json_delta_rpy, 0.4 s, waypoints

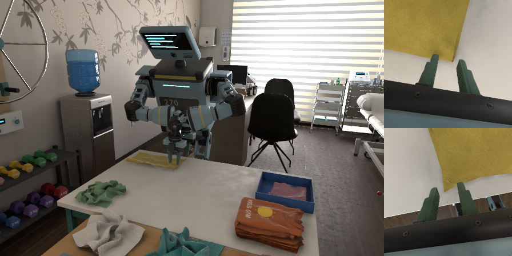R 332 126 847, 4 -4 -100, -1 -100 4, 33. L 456 121 844, -5 -5 -100, -1 100 -5, 33. Base. Camera 1678 662 1420, -90 -33 -28, -35 94 2

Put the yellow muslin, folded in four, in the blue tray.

{"right": {"position": {"x": 7.8, "y": -4.8, "z": -34.1}, "rotation": {"roll": -0.5, "pitch": -0.1, "yaw": -0.7}}, "left": {"position": {"x": -3.6, "y": -0.4, "z": -33.4}, "rotation": {"roll": -0.5, "pitch": 0.0, "yaw": -0.5}}}
